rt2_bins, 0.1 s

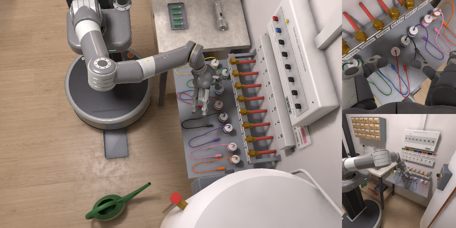R 408 548 142, 38 42 -82, 77 -64 2, 53, tips 0 -39 162, 30 125 157, 0 37 164, -30 125 157. Base. Camera 955 191 1597, -30 9 -95, 11 99 6

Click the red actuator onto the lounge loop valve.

0 128 134 116 122 133 119 166 128 128 128 128 128 128 128 128 128 128 128 128 128 128 128
